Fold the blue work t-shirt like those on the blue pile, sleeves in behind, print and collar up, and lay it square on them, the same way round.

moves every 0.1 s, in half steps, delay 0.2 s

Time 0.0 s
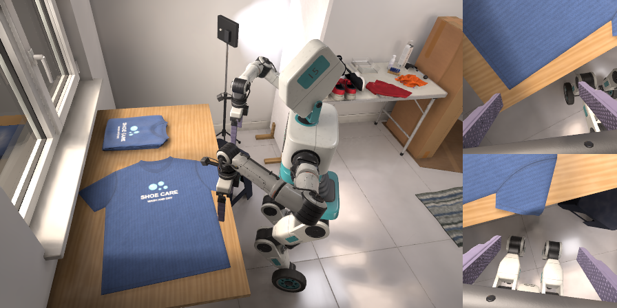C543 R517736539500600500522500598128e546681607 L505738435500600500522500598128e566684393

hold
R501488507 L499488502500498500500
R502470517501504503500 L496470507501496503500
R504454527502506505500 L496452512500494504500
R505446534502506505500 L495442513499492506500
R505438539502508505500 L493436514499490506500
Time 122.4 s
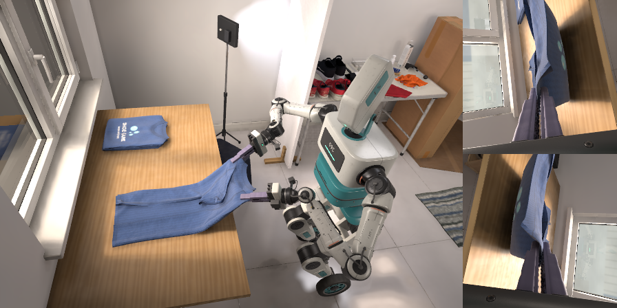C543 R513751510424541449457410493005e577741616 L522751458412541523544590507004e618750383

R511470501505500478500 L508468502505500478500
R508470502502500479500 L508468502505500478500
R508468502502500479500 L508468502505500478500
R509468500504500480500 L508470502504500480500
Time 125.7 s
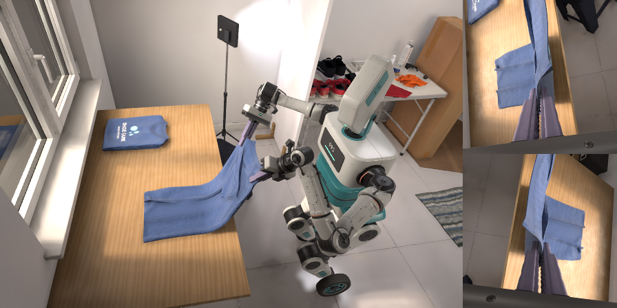C543 R520727510461580455415450485005e561717597 L529727458449581529586549515004e594723394

R455500492502502492500 L453498491502500492500
R458500494503500490500 L456500493502500492500
R459500492501500489500 L461502493502500492500
R459502492500502491500 L462502491500498491500
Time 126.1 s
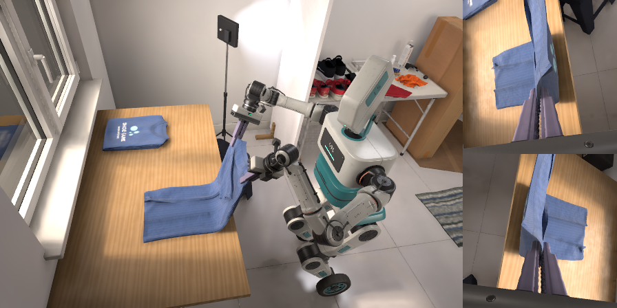C543 R510727508467584457411457484005e559714591 L519726456455584530589543516004e590720399

R461502493501502494500 L461502493500498491500
R463502494501500494500 L463502494502500492500
R465502493502500492500 L465502493501500494500
R467502494502500492500 L467502494501500494500
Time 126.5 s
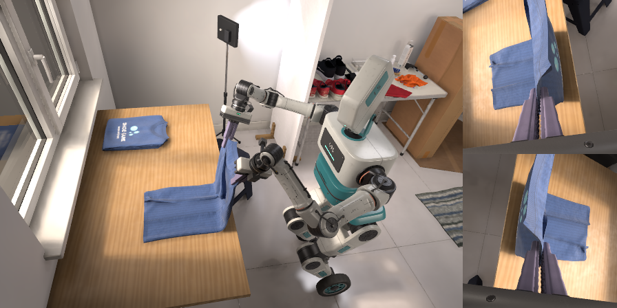C543 R501727506473586457408463484005e557711583 L510727455461587531592536517004e586716406

R471502496 L469502495501500494500
R475502496502502496500 L475502496502498496500
R486500497 L486502497501498498500
hold
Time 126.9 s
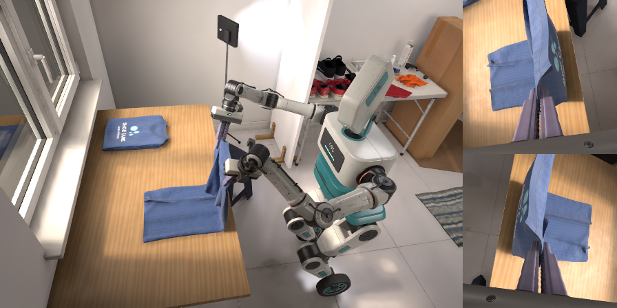C543 R494728505478588458407468483005e555708576 L503727454465588532594531517004e583712411

L500498500
hold
hold
hold
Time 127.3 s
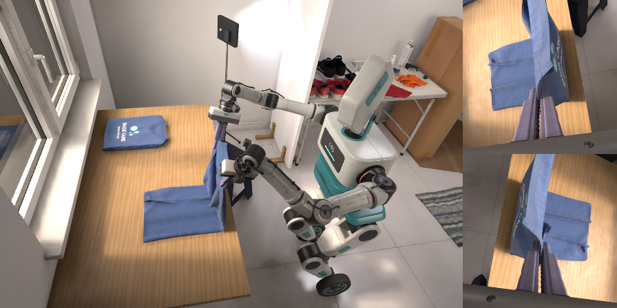C543 R493728505478588459406469484005e555708575 L502728453465588532594531517004e583712412

hold
R502500501 L502500501 B501500500
R504500500 L504500500 B502500500
R504500500 L504500500 B503500500
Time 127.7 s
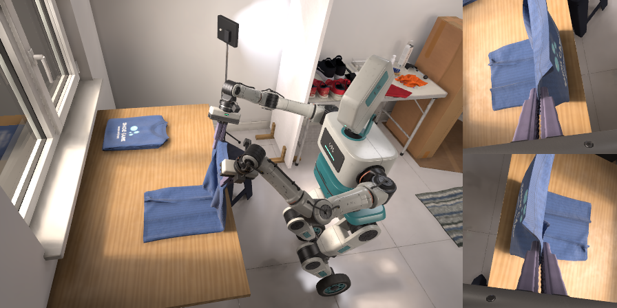C543 R493728505478588459406469484005e555708575 L502727453465588532594531517004e583712412

R506500501 L506500501 B503500500
R508500502 L508500502 B504500500
R510500503 L511500501 B505500500
R512500502 L511500501 B506500500
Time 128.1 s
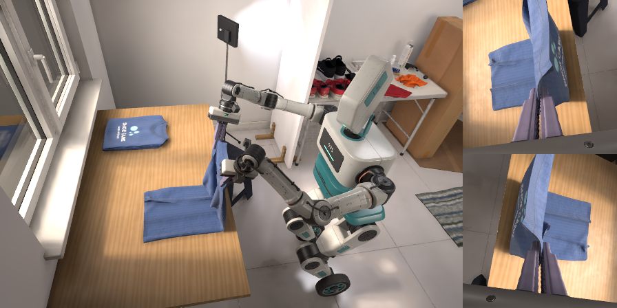C543 R493728505478588459406469484005e554709576 L502728453465588532594531517004e582713410

R512500502 L512500502 B506500500
R514500503 L514500503 B507500500
R516500504499498497500 L516500504 B508500500
R517500502 L517500502 B508500500
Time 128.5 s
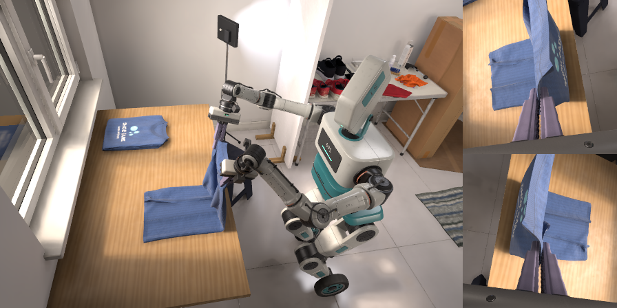C543 R493728505478588459406469484005e552710578 L502727453465588532594531517004e580714408

R519500503 L519500503 B509500500
R520500504 L522500505 B510500500
R520500504 L520500504 B511500500
R522500505 L520502504 B511500500
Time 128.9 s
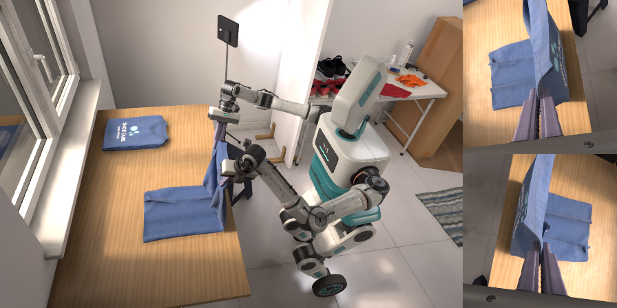C543 R493728505479588458406469483005e548711580 L502727453465588532594531517004e577716405

R524500506e505498521 L525500504 B512500500
R525500504500500500500e504500518 L527500505 B513500500
R525500504 L525500504 B513500500
R527500505 L525500504 B513500500
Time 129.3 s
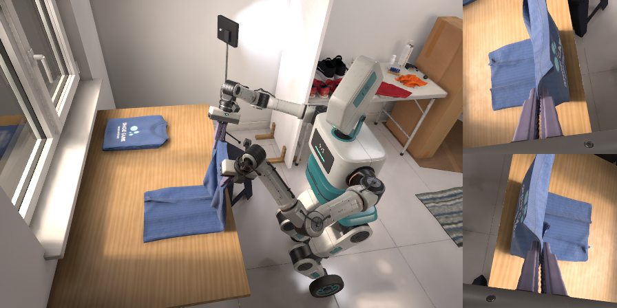C543 R493728505479588458406469483005e544712583 L502727453465588532593531517004e574718402

R529500506 L529498506 B514500501
R529500506 L530500507 B515500501
R529500504 L529502504 B515500500
R531500505 L529500504 B515500500
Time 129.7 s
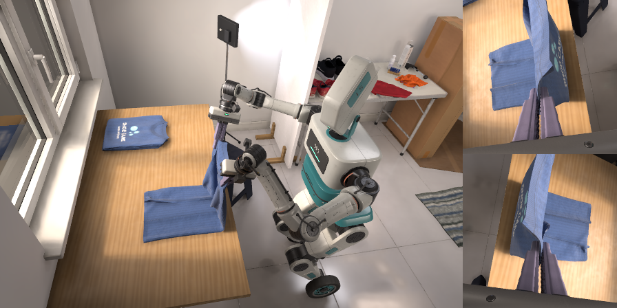C543 R493728505478588458406469483005e538713585 L502727453465588532593531518004e569719398

R530500507 L533498506 B516500500
R530500507 L533500506 B516500500
R531500505 L531502505 B516500500
R535500507 L533500506e508498489 B516500500
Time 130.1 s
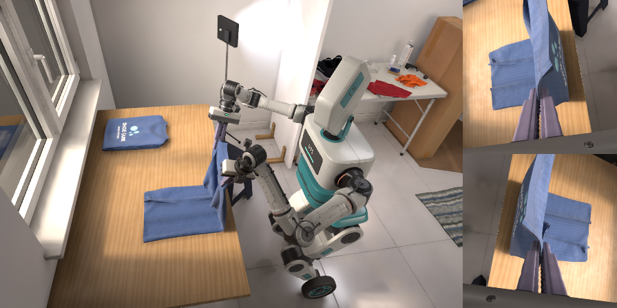C543 R493728505478588458406469483005e533714587 L502727453465588532593531518004e564721394

R535500507e507498517 L533498506 B517500500
R533500506 L533500506 B517500500
R533500506 L535500507 B517500500
R535502507 L535502507 B517500500
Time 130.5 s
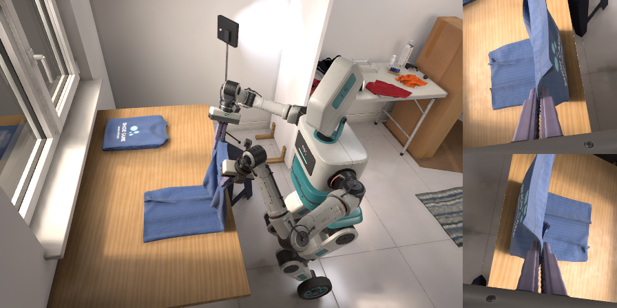C543 R493728505478588458406469483005e527714589 L502727453465588532593531518004e560721390

R535498507 L535500507 B518500500
R533500506 L533500506 B518500500
R533500506 L533500506 B517500500
R535500507 L535500507 B517500500
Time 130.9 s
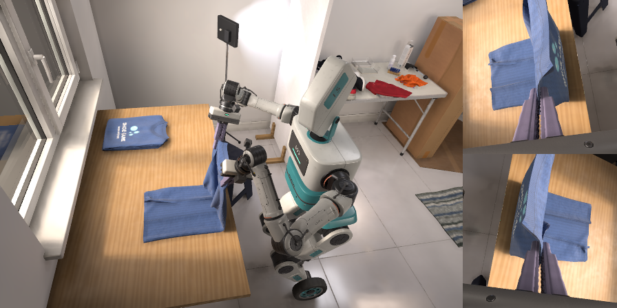C543 R493728505478588458406469483005e521715591 L502728453465588532593531518004e554722387

R536498505 L535498507 B517500500
R533500506 L533500506 B517500501
R533500506 L533500506 B517500501
R533500506 L533500506 B517500500
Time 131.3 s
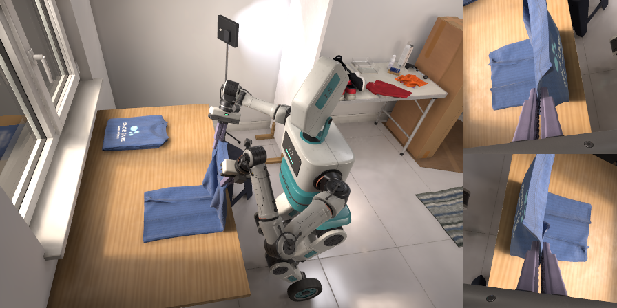C543 R493728505478588458406469483005e514715591 L502727453465588532593531518004e548722384

R533500506 L531500505 B517500500
R531500505 L531500505 B516500500
R531500505 L533500506 B515500500
R530498507 L530500507 B515500500
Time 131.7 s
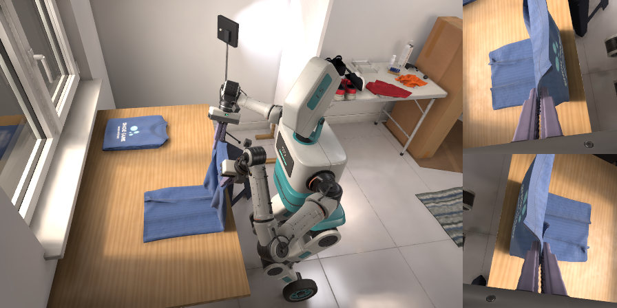C543 R493728504478588458406469483005e508715592 L502728453465588532593531518004e542722381

R530498507 L530498507 B515500500
R529502506 L529500506 B515500500
R527502505 L527500505 B514500500
R527500505 L527500505 B514500500
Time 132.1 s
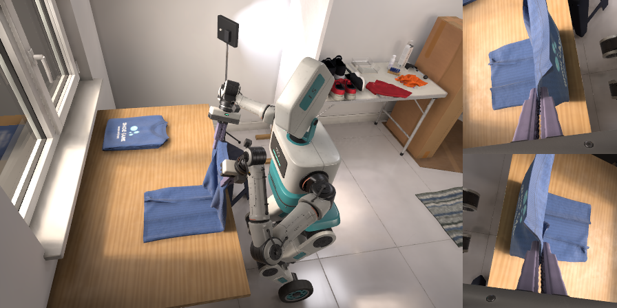C543 R493728504478588458406469483005e503714592 L502728453465588532593531518004e536722380

R527498505 L527500505 B513500500
R525500504 L525500504 B513500500
R525500504 L523500503 B512500500
R522500505 L523500503 B511500500
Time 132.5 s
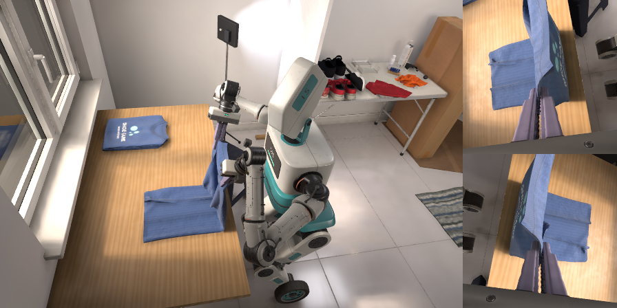C543 R493728504479588458406469483005e497713592 L502728453465588532593531518004e531721378

R520500504 L520500504 B511500500
R520500504 L520500504 B510500500
R518500505 L519500503 B509500500
R516500504 L519498503 B509500500
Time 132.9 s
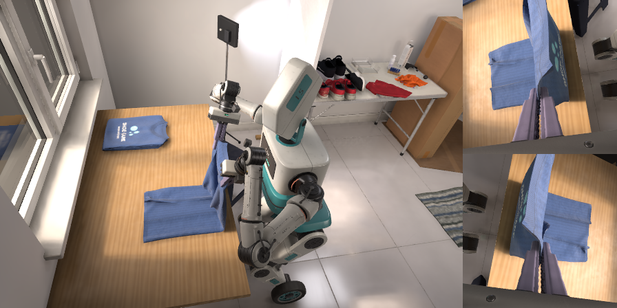C543 R493728504479588458406469483005e493712592 L502728453465588532593531518004e526720377

R517500502 L516498504 B508500500
R512500502 L512500502 B507500500
R512498502 L512500502 B506500500
R512500502 L512500504 B506500500
